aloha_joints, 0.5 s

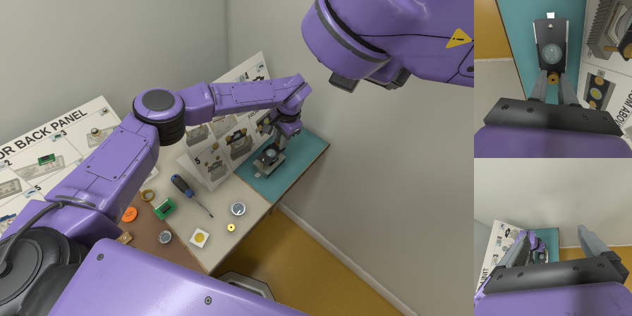R joints 149 23 71 110 57 107 65, 484 -70 466, 74 -27 -62, -34 -94 0, 94. L joints 87 8 80 59 64 95 162, 594 25 101, 0 0 -100, 63 77 0, 25. Torso joints 820. Base. Head 18 56. Camera 118 22 674, 53 17 -83, 31 -95 0
[1.526, 0.145, 1.395, 1.023, 1.123, 1.665, 2.830, 0.27, 2.595, 0.396, 1.246, 1.928, 0.994, 1.871, 1.134, 1.00, 0.820, 0.000, 0.000, 0.000, 0.316, 0.976]

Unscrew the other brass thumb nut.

[1.558, 0.140, 1.337, 1.026, 1.197, 1.626, 1.990, 0.34, 2.595, 0.396, 1.246, 1.928, 0.994, 1.871, 1.134, 1.00, 0.820, 0.000, 0.000, 0.000, 0.316, 0.976]
